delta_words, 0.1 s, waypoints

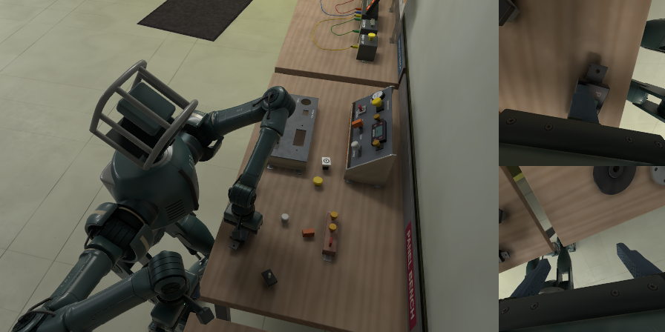R -146 863 337, 1 100 -1, -40 0 -92, 110. L -14 1063 677, 0 100 0, -90 0 43, 0. Base. Camera 1107, 0 73 68, 100 0 0

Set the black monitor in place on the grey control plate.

R right 1 near 1 tipaway 0 L right 1 down 12 away 2 cw 1 B500500500
